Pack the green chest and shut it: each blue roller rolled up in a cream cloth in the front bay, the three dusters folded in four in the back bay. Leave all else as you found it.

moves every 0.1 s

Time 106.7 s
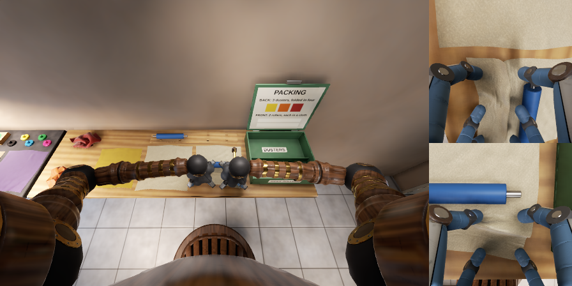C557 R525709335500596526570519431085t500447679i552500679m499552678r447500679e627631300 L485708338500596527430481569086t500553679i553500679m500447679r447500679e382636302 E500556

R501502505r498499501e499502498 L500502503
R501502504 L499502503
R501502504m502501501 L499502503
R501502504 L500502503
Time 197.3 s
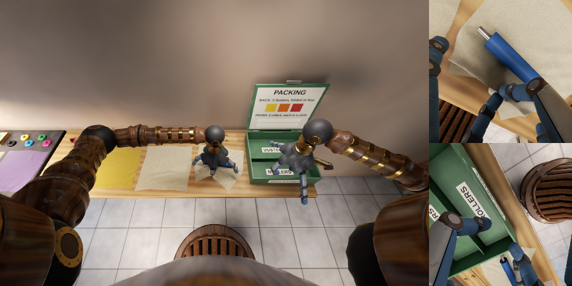C557 R580668325500600500403500475049t500466679i646500657m500534679r357500660e663601263 L502699345500600498520502598000t500511673i616500677m500493672r384500677e399616331 E500556

L501494509502498500500
L501496510
L501497510
L501498511
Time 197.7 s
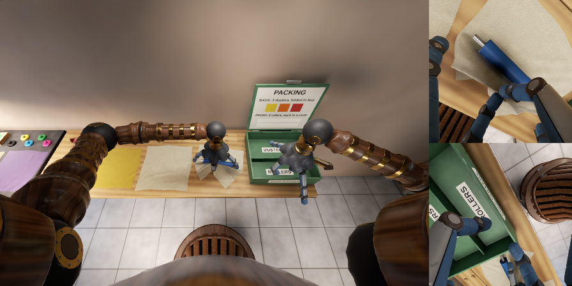C557 R580668325500600500403500475049t500466679i646500657m500534679r357500660e663601263 L503697349500600500518500598000t500511673i616500677m500493672r384500677e400615332 E500556

L501499511
L501499512
L501499512
L502500511
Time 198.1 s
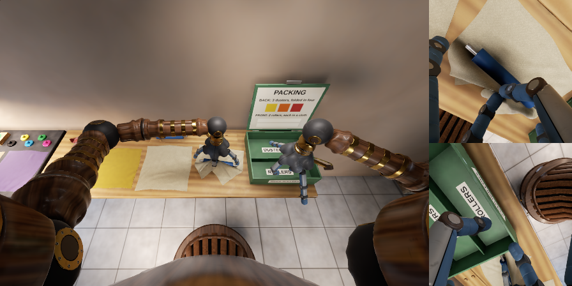C557 R580668325500600500403500475049t500466679i646500657m500534679r357500660e663601263 L504697355500600500518500598000t500511673i616500677m500493672r384500677e402614334 E500556

L501501512
L501502512
L501504512
L502505512
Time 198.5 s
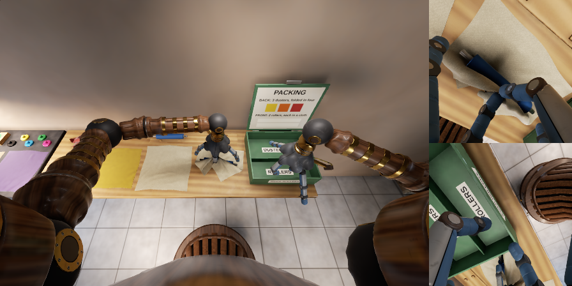C557 R580668325500600500403500475049t500466679i646500657m500534679r357500660e663601263 L504698361500600500518500598000t500511673i616500677m500493672r384500677e404613335 E500556

L501506511
L500506509
L500506508
L501506507
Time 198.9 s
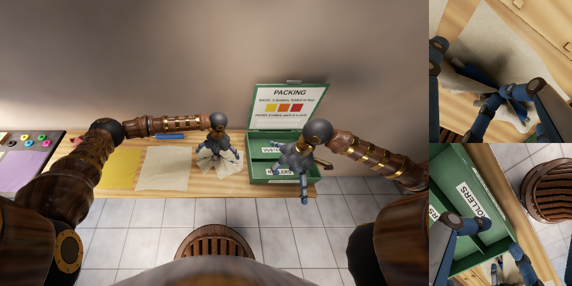C557 R580668325500600500403500475049t500466679i646500657m500534679r357500660e663601263 L505701365500600500518500598000t500511673i616500677m500493672r384500677e407613336 E500556

L501505506
L500505506
L500505506
L500505505
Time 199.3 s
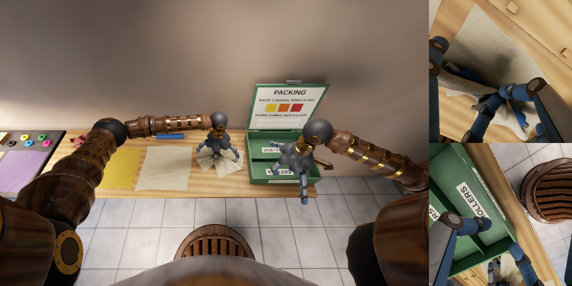C557 R580668325500600500403500475049t500466679i646500657m500534679r357500660e663601263 L506704369500600500518500598000t500511673i616500677m500493672r384500677e409614336 E500556

L500504504
L500503502
hold
hold
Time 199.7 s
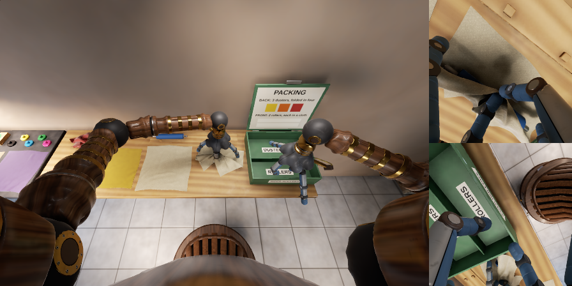C557 R580668325500600500403500475049t500466679i646500657m500534679r357500660e663601263 L506705370500600500518500598000t500511673i616500677m500493672r384500677e409614336 E500556

hold
hold
hold
hold
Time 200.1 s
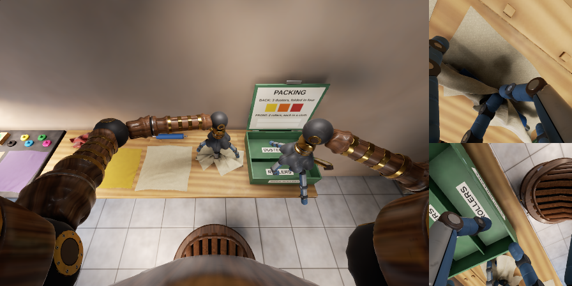C557 R580668325500600500403500475049t500466679i646500657m500534679r357500660e663601263 L506705370500600500518500598000t500511673i616500677m500493672r384500677e409614336 E500556

hold
L500502500
L500505501e504506498
L499507502
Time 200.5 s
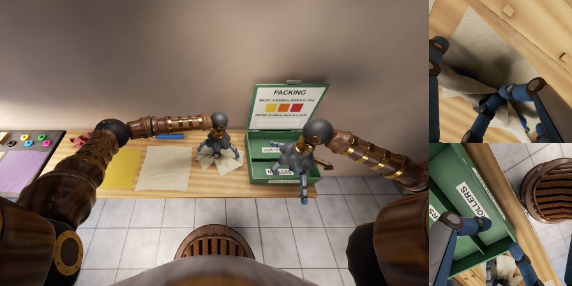C557 R580668325500600500403500475049t500466679i646500657m500534679r357500660e663601263 L506707370500600500518500598000t500511673i616500677m500493672r384500677e410615336 E500556

L499507502
L499507501
L499507500
L499507499
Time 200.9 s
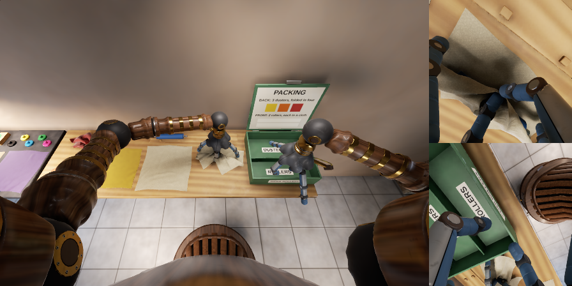C557 R580668325500600500403500475049t500466679i646500657m500534679r357500660e663601264 L507708372500600499518501598000t500511674i616500677m500493672r384500677e411616336 E500556

hold
hold
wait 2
Lt500490494m500513491
Lt500494497i508500496m500507495r492500496
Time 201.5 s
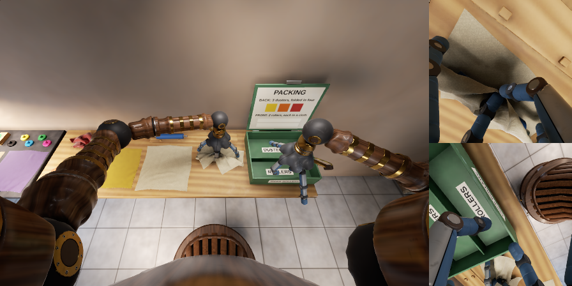C557 R580668325500600500403500475049t500466679i646500657m500534679r357500660e663601264 L507708372500600499518501598000t500511674i616500677m500493672r384500677e411616336 E500556

Lt500504502i517500491m500494503r480500489
L498505497t500510505i523500486m500485507r478500487
Lt500511504i520500486m500481508r484500489
Lt500508503i514500489m499478510r486500489
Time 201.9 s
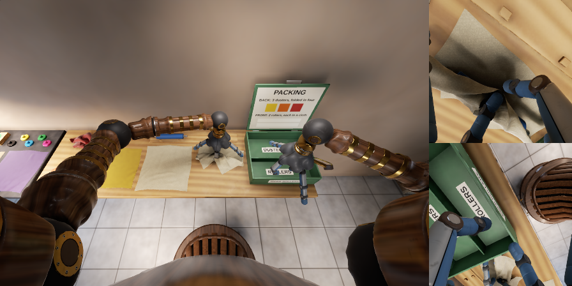C557 R580668325500600500403500475049t500466679i646500657m500534679r357500660e663601264 L507708372500600499518501598011t500522678i639500663m500491672r362500664e411616336 E500556

Lt500503501i509500493m499476510
Lm499476510
Lt500502500m499472510
Lm500471511
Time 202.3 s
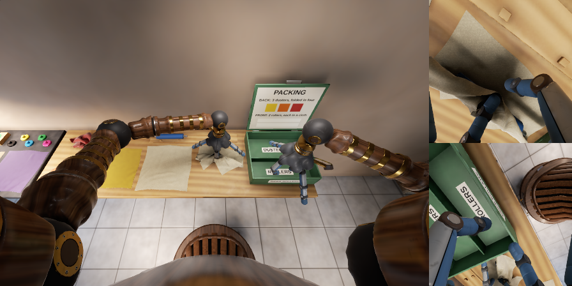C557 R580668325500600500403500475049t500466679i646500657m500534679r357500660e663601264 L507707373500600499518501598021t500524679i646500657m500484674r354500658e411615336 E500556

Lm500470510
Lm500471510
Lt500503500m500468509
L498508496m500469509
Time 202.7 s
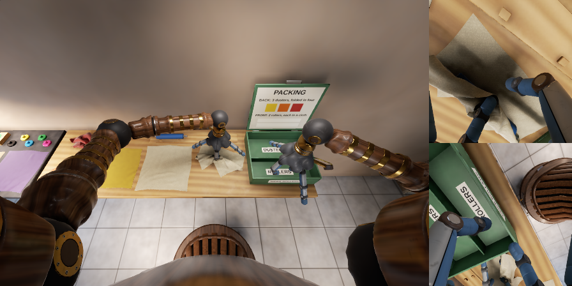C557 R580668325500600500403500475049t500466679i646500657m500534679r357500660e663601264 L507707373500600498518502598033t500526679i646500657m500474678r354500658e411615336 E500556

L498508496t500503500m500469508
L498505496
L498498496t500502500m500481503
L498486498m500499500
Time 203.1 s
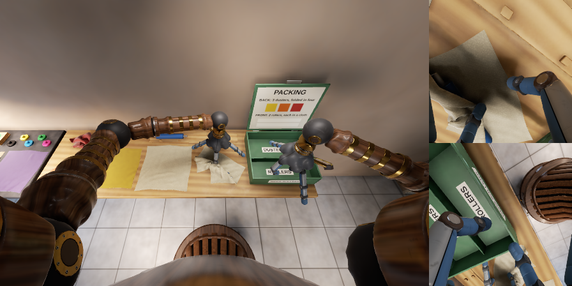C557 R579668325500600500403500475049t500466679i646500657m500534679r357500660e663601263 L506707371500600499518501598063t500529679i646500657m500446685r354500657e411615335 E500556

L498481498t500502500m500516496
L498480498m500521495
L497480497t500502500m500517495
L493481496500503500500m500509497
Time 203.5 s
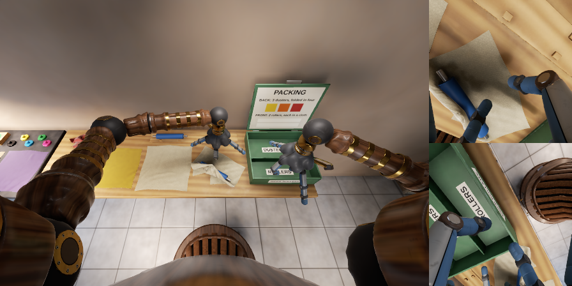C557 R580668325500600500403500475049t500466679i646500657m500534679r357500660e663601263 L505698371500600500519500598046t500531679i646500657m500466680r354500657e408612337 E500556

L487482494500506500500
L479482491500508500500
L473482487500508500500t500501500m500499500
L467481484499508500500m500499500
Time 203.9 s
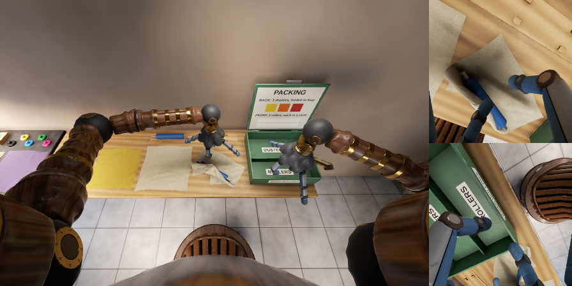C557 R580668325500600500403500475049t500466679i646500657m500534679r357500660e663601263 L496690366500600501530499595045t500532679i646500658m500468679r354500657e398607335 E500556

L463481483499507500500t500502500
L460482483500507500500t500501500
L460484481499508500500t500501500m500499500e464490482
L462485482499508501500
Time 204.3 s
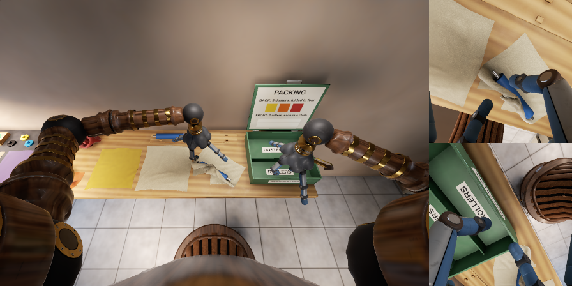C557 R580668325500600500403500475049t500466679i646500657m500534679r357500660e663601263 L479683359501600501541499591048t500534679i646500658m500467679r354500657e382602329 E500556

L464487484499507501500t500501500m500498500
L469490486499507501500t500501500m500499500
L476492489499507500500
L487495493
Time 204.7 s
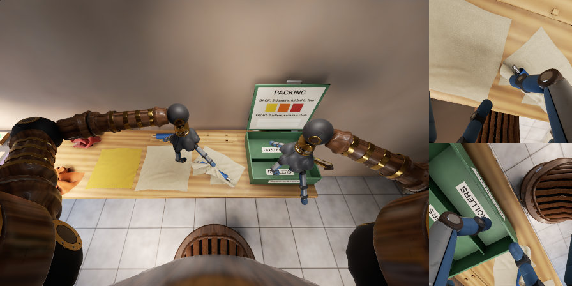C557 R580668325500600500403500475049t500466679i646500657m500534679r357500660e663601263 L467679354500600500550499586050t500534679i646500657m500466679r354500657e369597322 E500556

hold
L499500499500500501500
hold
L501500499
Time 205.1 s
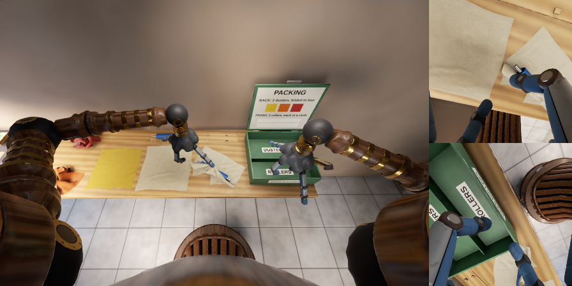C557 R580668325500600500403500475049t500466679i646500657m500534679r357500660e663601263 L467679354500600500551500586050t500535679i646500657m500466679r354500657e369596321 E500556

L510505496500501500500
L520510492t500499500m500501500
L529515489500501500500
L535518488
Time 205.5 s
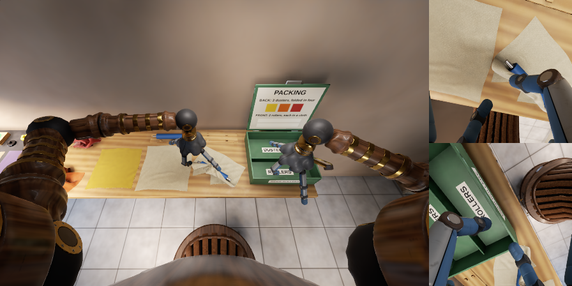C557 R580668325500600500403500475049t500466679i646500657m500534679r357500660e663601263 L477684351500600500552500586048t500534679i646500657m500466679r354500657e375600325 E500556

L537519487500501500500t500499500m500501500e531521513
L535518487
L529515488501502499500t500497499i499500501m500506498r502500501
L521511491t500499500i499500500m500501500r500499500
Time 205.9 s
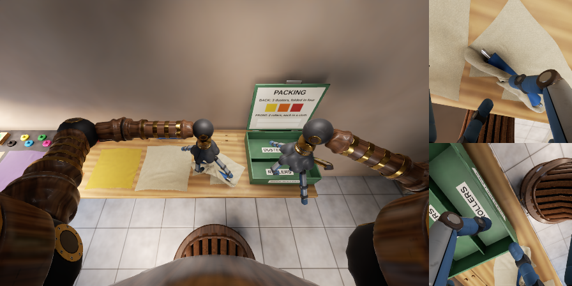C557 R580668325500600500403500475049t500466679i646500657m500534679r357500660e663601263 L491691346500600500554500584044t500532678i646500658m500469678r355500658e388607330 E500556

L511506494i500500499r499500500
Li501500499
L499499499
hold
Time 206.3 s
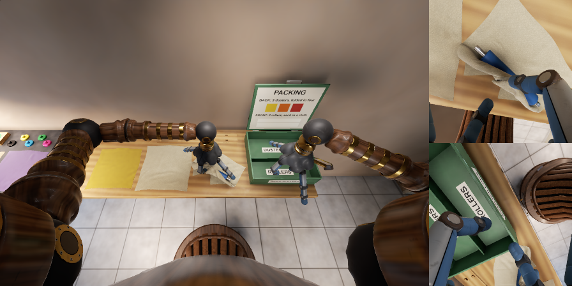C557 R580668325500600500403500475049t500466679i646500657m500534679r357500660e663601263 L493692345500600500554500584045t500532679i647500657m500468679r354500658e391609331 E500556

L499499499500501500500
L499499499500506500500
L499500498500511500500
L498500498500514500500
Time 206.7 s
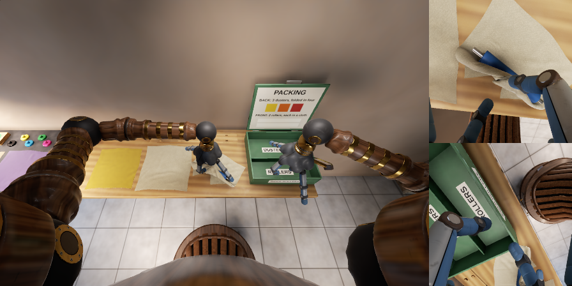C557 R580668325500600500403500475049t500466679i646500657m500534679r357500660e663601263 L493693345500600500563500578045t500532679i646500657m500468679r355500658e391607332 E500556

L498500498500514500500
L498500497500514500500
L498500497500514500500m500501500
L497500497500514500500t500496499i497500502m500506498r501500500
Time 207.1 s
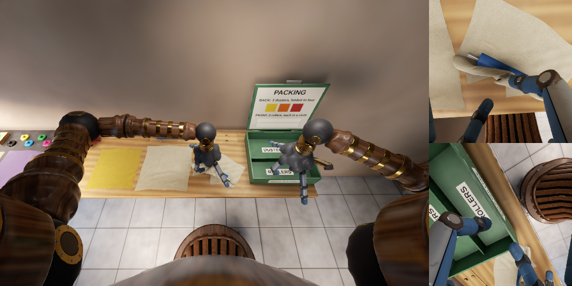C557 R580668325500600500403500475049t500466679i646500657m500534679r357500660e663601263 L492693344500600500578500562044t500532679i646500657m500468679r355500658e391603334 E500556

L497501497500514500500t500499500i499500500m500501500r499500499
L498502497500514500500r498500498
L498501498500514500500t500501500i502500499m500499500
L498501498500514499500m500499500
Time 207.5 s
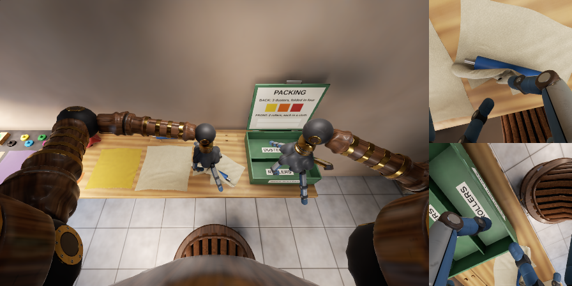C557 R580668325500600500403500475049t500466679i646500657m500534679r357500660e663601263 L492694343500600501590500544042t500531679i647500657m500470678r357500660e391599335 E500556

L498501497500514499500e500497501
L498502497500513500500
L498502497500513500500t500499500m500501500
L498502497500514500500t500497499i499500501m500505498r498500498
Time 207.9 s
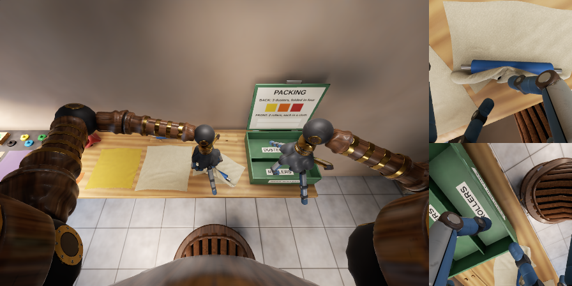C557 R580668325500600500403500475049t500466679i646500657m500534679r357500660e663601263 L491695342500600500597500524041t500530678i646500658m500470678r357500660e391597336 E500556

L498502498500514500500t500499500i500500499m500501500r497500497
L498502498500514500500t500497499i499500501m500505498r498500498
L498502498500514500500t500500501i501500499m500499501r497500497
L498502498500514500500t500498499i502500498m500503499r498500498
